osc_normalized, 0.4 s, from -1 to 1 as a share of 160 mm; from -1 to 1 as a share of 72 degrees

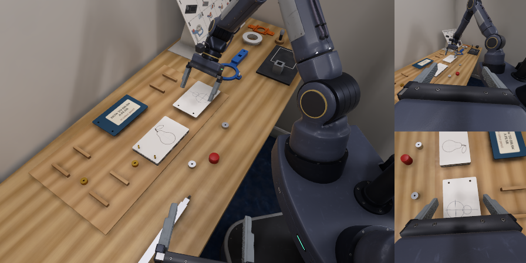R 315 -512 59, 43 42 -80, 70 -71 0, 110. L 415 46 299, -35 -93 -15, -94 35 -1, 110. Base. Camera 487 205 731, -16 -61 -77, -98 20 4

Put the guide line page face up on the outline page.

[-0.012, -0.017, -0.003, -0.008, 0.003, 0.002, -1.00, 0.000, 0.000, 0.000, 0.000, 0.000, 0.000, -1.00, 0.000, 0.000, 0.000]
